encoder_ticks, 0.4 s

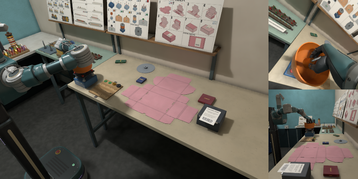R joints 104 39 -100 120 61 -81 91, 517 -47 175, 2 2 -100, 100 -9 2, 19, tips 15 29 124, 24 61 125, 6 64 125, -10 42 56, -22 42 51. Torso joints 655. Base. Camera -201 -1170 834, 60 53 -60, 61 -79 -9
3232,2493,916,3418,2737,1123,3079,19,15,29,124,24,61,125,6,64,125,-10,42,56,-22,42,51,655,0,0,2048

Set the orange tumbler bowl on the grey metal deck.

3221,2493,911,3418,2724,1128,3082,17,15,28,124,24,62,126,6,64,125,-10,42,56,-21,41,51,655,0,0,2048
